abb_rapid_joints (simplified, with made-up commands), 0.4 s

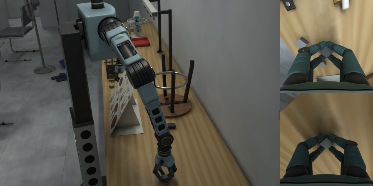R joints 17 75 -92 75 -88 15 38, 181 -524 20, 0 0 -100, -77 64 0, 10, tips 19 -12 131, 19 14 131, -19 14 131, -19 -13 131. L joints 17 76 -79 84 -107 30 -9, 247 482 49, 0 0 -100, 91 -42 0, 0, tips 19 6 130, 19 -7 130, -19 -7 130, -19 9 130. Torso joints 919. Base. Camera -217 -1565 1025, 25 85 -46, 95 -31 -5
T_ROB_R: MoveAbsJ [17.0,75.1,-91.6,74.7,-87.8,15.2,37.8], v10, fine, tool0;
T_ROB_R: g_MoveTo 10.1;
T_ROB_R: Set_thumb [18.6,-12.5,131.3];
T_ROB_R: Set_index [18.6,13.8,131.1];
T_ROB_R: Set_middle [-18.6,13.9,131.1];
T_ROB_R: Set_ring [-18.6,-13.1,131.2];
T_ROB_L: MoveAbsJ [17.0,75.9,-78.6,83.9,-107.0,29.5,-8.5], v10, fine, tool0;
T_ROB_L: g_MoveTo 0.0;
T_ROB_L: Set_thumb [19.0,5.9,129.9];
T_ROB_L: Set_index [18.6,-7.0,130.0];
T_ROB_L: Set_middle [-18.6,-6.6,129.8];
T_ROB_L: Set_ring [-18.6,8.7,129.8];
Set_torso [918.5];
Set_base [0.0,0.0,0.0];

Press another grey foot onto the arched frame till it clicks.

T_ROB_R: MoveAbsJ [17.0,75.1,-91.6,74.7,-87.9,15.2,37.8], v10, fine, tool0;
T_ROB_R: g_MoveTo 0.0;
T_ROB_R: Set_thumb [18.6,-4.1,130.5];
T_ROB_R: Set_index [18.6,5.4,129.8];
T_ROB_R: Set_middle [-18.6,5.4,129.7];
T_ROB_R: Set_ring [-18.6,-4.6,129.8];
T_ROB_L: Set_thumb [17.5,-10.4,121.4];
T_ROB_L: Set_index [19.6,21.0,112.0];
T_ROB_L: Set_middle [-17.6,19.4,112.8];
T_ROB_L: Set_ring [-17.6,-19.2,111.8];
